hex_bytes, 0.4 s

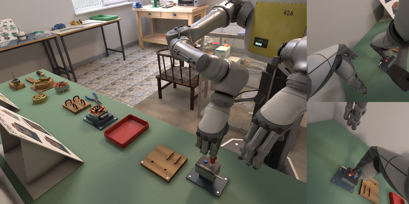R 139 455 412, 0 100 0, -64 0 -77, 0, tips 17 40 135, 18 56 136, 7 47 80, -11 43 71. L 231 360 342, 0 100 0, 85 0 53, 104, tips 9 10 133, 25 -112 135, 6 -113 135, -11 -113 131. Camera 587, -5 53 85, 100 8 0

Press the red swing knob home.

7F97F381E800800800FFF8128FF7998336E47858008007D880080D7E58038067FC800800800000800800800800800800800800800800800800
